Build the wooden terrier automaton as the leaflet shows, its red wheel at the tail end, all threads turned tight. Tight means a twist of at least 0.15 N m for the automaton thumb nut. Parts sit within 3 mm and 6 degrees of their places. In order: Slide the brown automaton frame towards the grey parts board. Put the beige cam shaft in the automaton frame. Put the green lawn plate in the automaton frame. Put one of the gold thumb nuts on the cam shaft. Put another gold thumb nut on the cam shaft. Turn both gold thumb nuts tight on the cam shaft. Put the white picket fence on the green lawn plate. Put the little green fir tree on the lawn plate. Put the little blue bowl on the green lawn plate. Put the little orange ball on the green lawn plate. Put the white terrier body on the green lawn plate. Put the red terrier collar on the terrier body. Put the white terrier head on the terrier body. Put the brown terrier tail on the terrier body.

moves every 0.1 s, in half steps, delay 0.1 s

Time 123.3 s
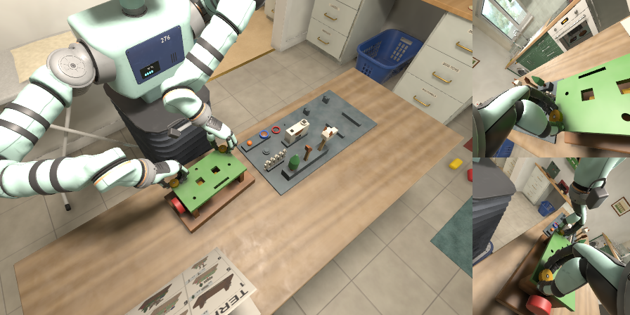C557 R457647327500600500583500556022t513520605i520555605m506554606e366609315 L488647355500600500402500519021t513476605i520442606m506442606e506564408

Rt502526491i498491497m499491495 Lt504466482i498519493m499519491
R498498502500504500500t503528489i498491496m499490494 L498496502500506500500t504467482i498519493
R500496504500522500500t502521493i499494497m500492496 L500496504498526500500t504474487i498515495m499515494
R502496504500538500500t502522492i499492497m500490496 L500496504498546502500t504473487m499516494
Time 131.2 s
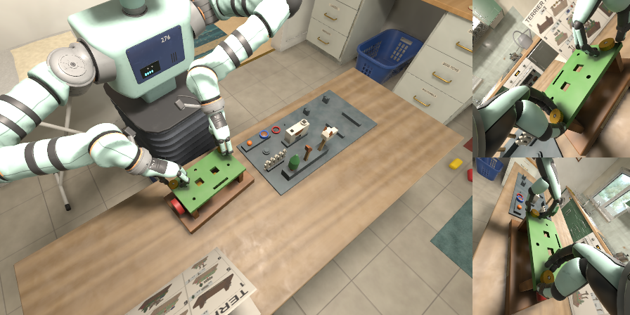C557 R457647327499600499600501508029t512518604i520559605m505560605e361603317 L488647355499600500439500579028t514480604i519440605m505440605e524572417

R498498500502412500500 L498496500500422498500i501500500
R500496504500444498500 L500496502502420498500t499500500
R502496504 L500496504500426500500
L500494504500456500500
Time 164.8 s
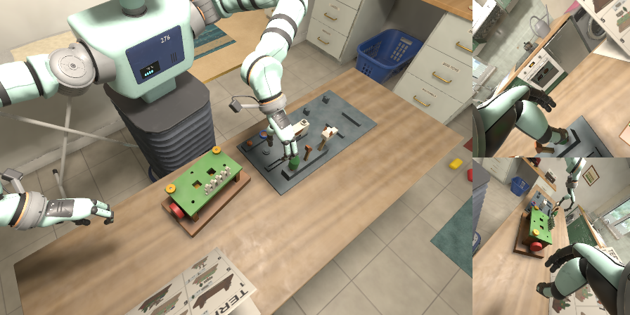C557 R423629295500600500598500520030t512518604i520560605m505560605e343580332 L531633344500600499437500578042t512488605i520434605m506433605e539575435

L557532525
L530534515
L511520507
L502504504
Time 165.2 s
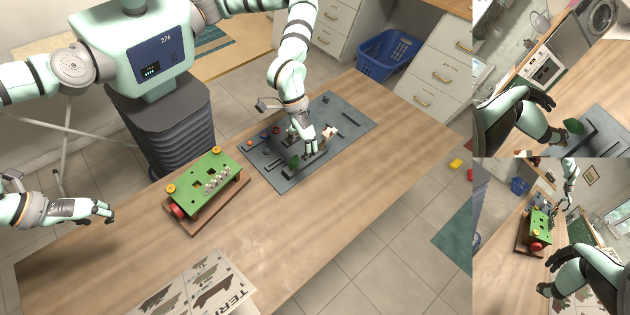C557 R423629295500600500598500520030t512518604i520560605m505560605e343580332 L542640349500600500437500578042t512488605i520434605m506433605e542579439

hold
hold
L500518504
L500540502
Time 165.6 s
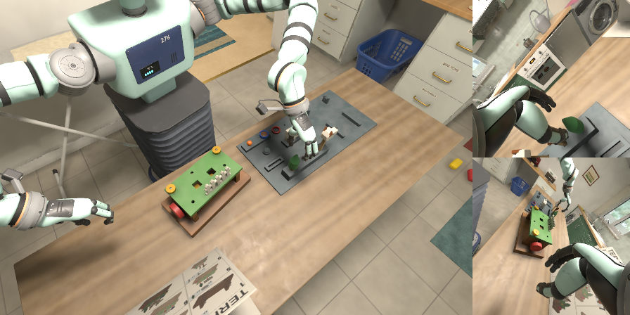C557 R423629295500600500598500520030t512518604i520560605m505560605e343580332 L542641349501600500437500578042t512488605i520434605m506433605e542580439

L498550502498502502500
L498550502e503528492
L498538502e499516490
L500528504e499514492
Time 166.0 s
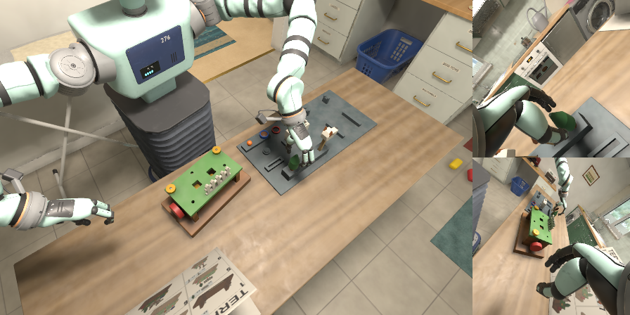C557 R423629295500600500598500520030t512518604i520560605m505560605e343580332 L542653349500600500438500579042t512488605i520434605m506433605e543585437

L500522504e501518494
L500520504
hold
L500500502
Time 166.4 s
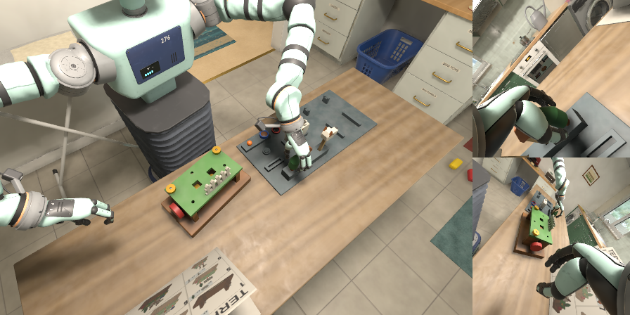C557 R423629295500600500598500520030t512518604i520560605m505560605e343580332 L542658349500600500438500579042t512488605i520434605m506433605e543588437

hold
hold
Lt500497500i500502500m500503500
Lt500491500i500508500m500508500
Lt500497499i500504500m500504500
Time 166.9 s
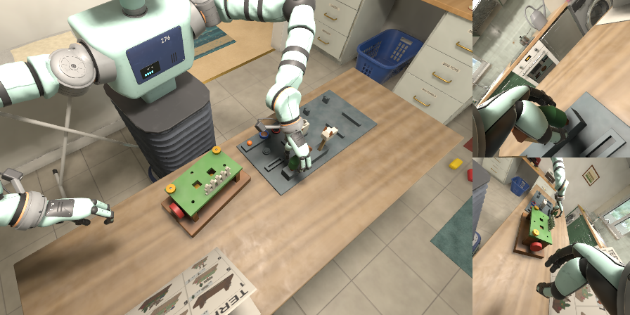C557 R423629295500600500598500520030t512518604i520560605m505560605e343580332 L542658349500600500438500579037t512485605i520436605m506436605e543588436

Lt501488498i500505500m500505499
Lt500498500i500501500m500502500
Lt500497500i500504500m500505500
Li500501500m500501500
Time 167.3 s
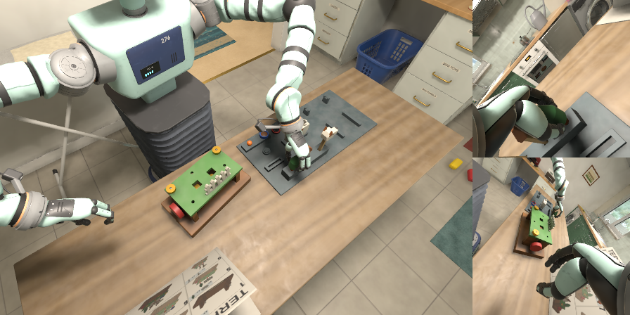C557 R423629295500600500598500520030t512518604i520560605m505560605e343580332 L542658349500600500438500579027t513480604i520440605m506440605e543588436

Lt502482494i499509498m499507497
Lt504467486i498515495m499514494
Lt505461480i498520493m499518492
Lt504464481
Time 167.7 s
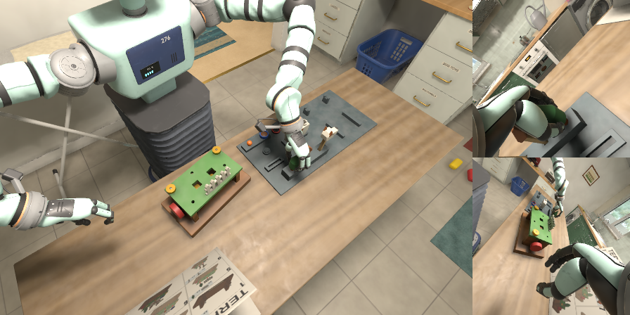C557 R423629295500600500598500520030t512518604i520560605m505560605e343580332 L542658349500600500438500579022t513476603i520441605m505442604e543588436

Lt504463480i498522492m499520491
L498494502t504465482i497521493m499520492
L498478502t504468485i497519494m500518493
L496458500t504471487i496516495m502516494
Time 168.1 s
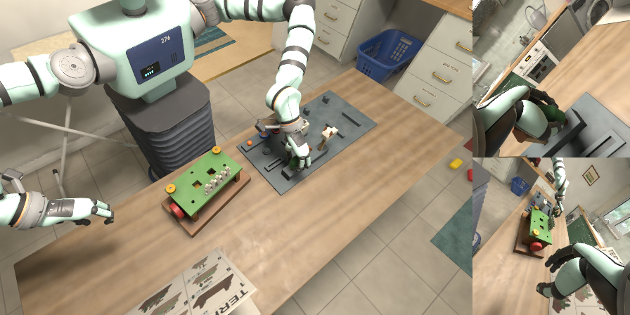C557 R423629295500600500598500520030t512518604i520560605m505560605e343580332 L542656349500600500438500579021t513476603i521442605m503442605e543587437

L477442494500504500500t503474489i497514495m502514494
L454432484500508500500t502477492i497512497m501512496
L435434472500510500500t502480493i498511497m500511496
L422440465500510500500t502481494m500510497
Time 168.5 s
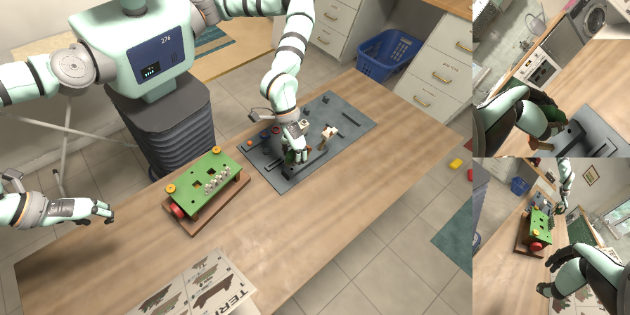C557 R423629295500600500598500520030t512518604i520560605m505560605e343580332 L533643344500600499442500582022t513477604i520442605m505442605e540580434

L418446464500510500500t502482495i498509498m500509497
L416448464500512502500t502482494i498510497
L414450464500512502500t502480493m500510496e455472454
L414452462498510500500
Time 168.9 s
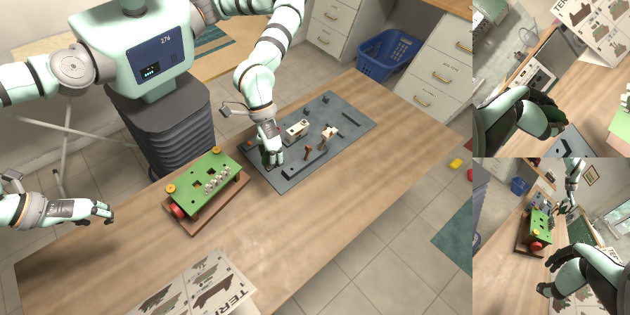C557 R423629295500600500598500520030t512518604i520560605m505560605e343580332 L514632335499600500449499586022t513477604i520442605m504442605e531574424

R498496504500500500500 L412454462498510500500t502479493i498511497m501511496
L410462463500510500500t502477492i498512497m501512496
L412466460500510500500t502477491
L410474459498510502500
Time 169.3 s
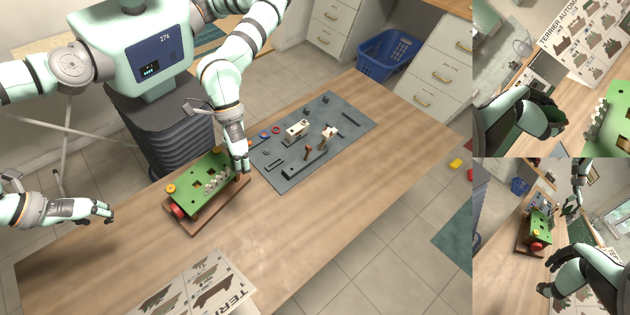C557 R423629295500600500598500520030t512518604i520560605m505560605e343580332 L494624326499600501456499590022t513477604i520442605m505442605e519570413

L408488461498510500500t502478492
L410506463498512500500
L424538467498512500500t502480493i498511497m500511496
L443564475498510500500
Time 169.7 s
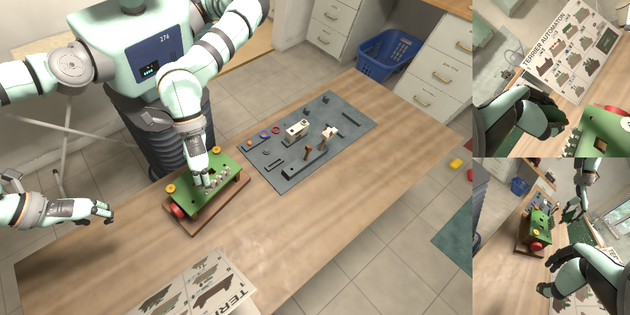C557 R423629295500600500598500520030t512518604i520560605m505560605e343580332 L474626316499600501464499593022t513477604i520442605m505442605e505574403

L469568489496508502500
L490554499496506502500t502481493
L500528504
Lm500510496
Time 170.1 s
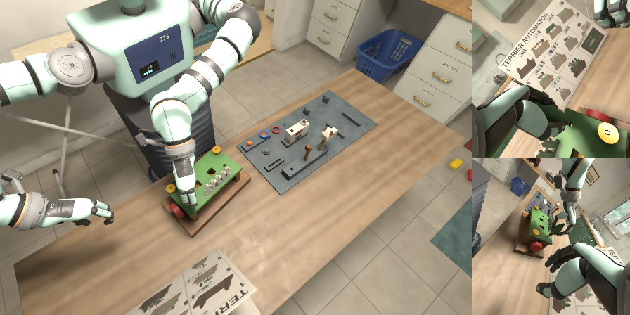C557 R423629295500600500598500520030t512518604i520560605m505560605e343580332 L470638314498600500468500595023t513477604i520442605m505442605e503581400

L500498504
hold
hold
L500498504498500500500t502479493m500511496
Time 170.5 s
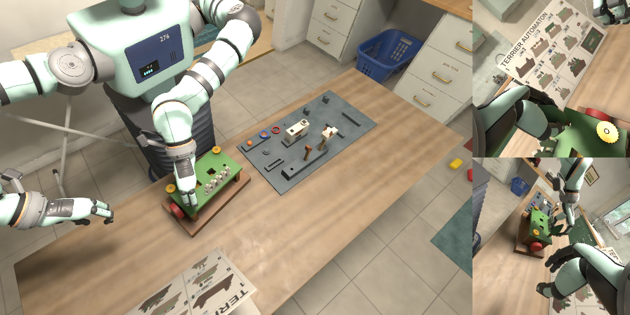C557 R423629295500600500598500520030t512518604i520560605m505560605e343580332 L470639314498600499468500595023t513477604i520442605m505442605e503581400

L501498506496500500500e500496500
L501498506496500500500
L499498506496500500500
L499500506
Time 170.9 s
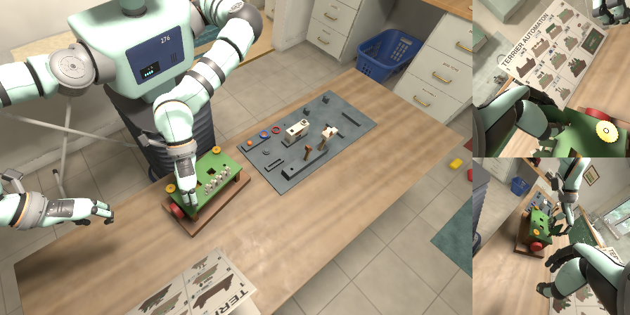C557 R423629295500600500598500520030t512518604i520560605m505560605e343580332 L470639315498600497468503595023t513477604i520442605m505442605e504580400

L500504504
L500506502
L500508502
L500506504
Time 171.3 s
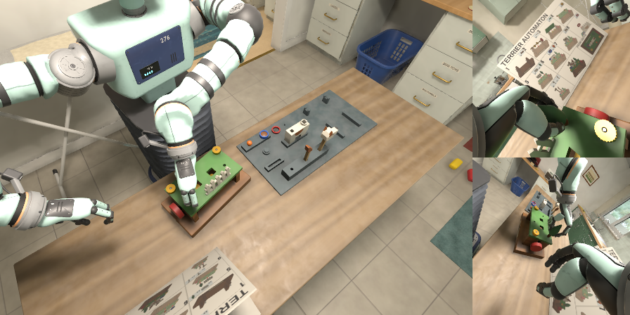C557 R423629295500600500598500520030t512518604i520560605m505560605e343580332 L470641315498600496468503595023t513477604i520442605m505442605e504581400

L500506504
hold
hold
hold
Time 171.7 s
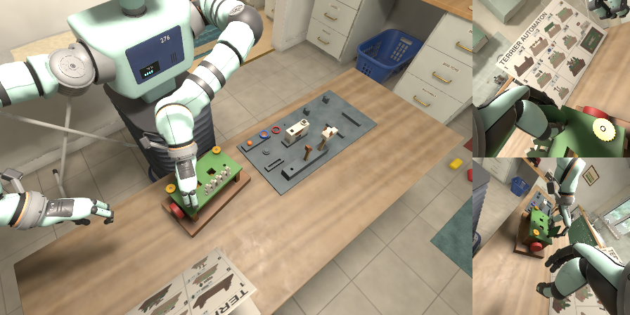C557 R423629295500600500598500520030t512518604i520560605m505560605e343580332 L470642315498600496468503595023t513477604i520442605m505442605e504582400

Lt502484495i498508498m500508497
Lt501495499i499503499m500503499
Lt500501500i500499500m500499500
Lt500501500i500499500m500499500
Lt500502500i500498500m500498500
L500494504t500502500i500498500m500498500
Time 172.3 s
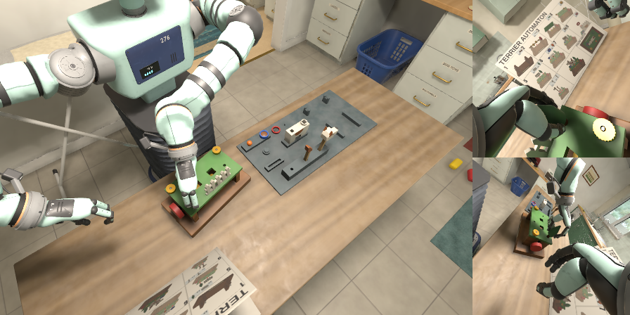C557 R423629295500600500598500520030t512518604i520560605m505560605e343580332 L470642315498600496468503595027t513479604i520440605m505440605e504582400

L500476504t500507500i500494500m500494500
L500454504t500508500i500493500m500493500
L503428508500498500500i500495500m500495500
L508412517500494500500m500498500
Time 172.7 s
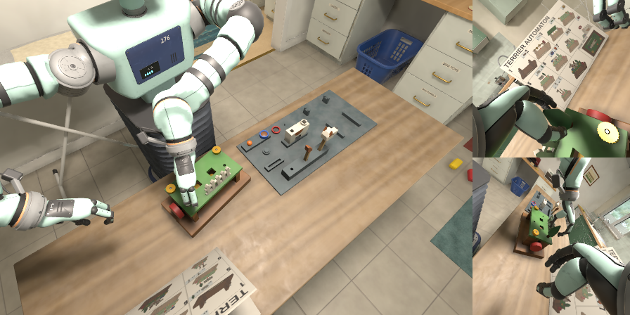C557 R423629295500600500598500520030t512518604i520560605m505560605e343580332 L470633315498600496467503595040t513486604i520434605m505433605e504577401

L526424540500492500500
L546448564502490500500e543448546
L558478579502490500500
L563504584502490500500
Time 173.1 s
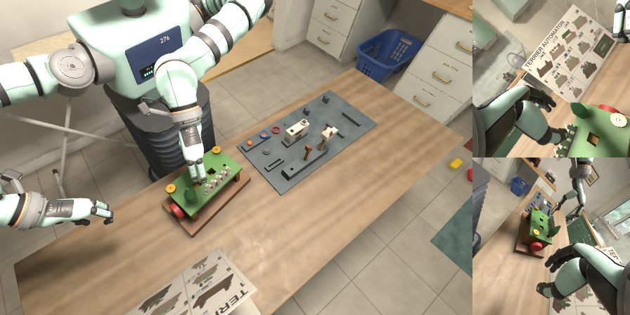C557 R423629295500600500598500520030t512518604i520560605m505560605e343580332 L479622327499600496461503592042t513488604i520433605m505433605e514566412

L563522584504490500500
L560530583504490500500
L558536581504490498500
L556540581504488498500
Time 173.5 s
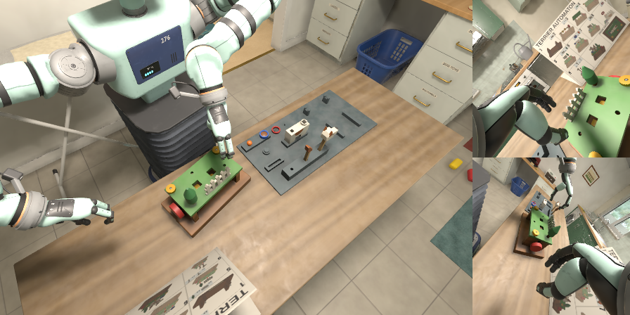C557 R423629295500600500598500520030t512518604i520560605m505560605e343580332 L492628345499600497454503589042t513488604i520433605m505433605e526564425

L558542581504488500500
L558542579502490500500
L558542579502490500500
L558544579504490500500
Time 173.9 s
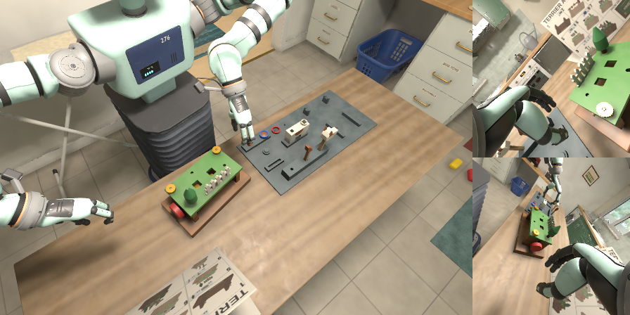C557 R423629295500600500598500520030t512518604i520560605m505560605e343580332 L505637362500600498447502585042t513488604i520433605m505433605e537567438

L556542579504490500500
L556542579502490500500
L554548575502488500500
L549552568504490500500
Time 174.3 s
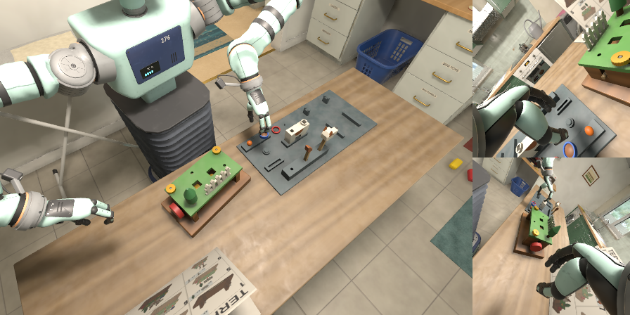C557 R423629295500600500598500520030t512518604i520560605m505560605e343580332 L517648379500600499440501580042t513488604i520433605m505433605e544573453

L535550549502492500500
L517544526502494500500
L507524511
hold
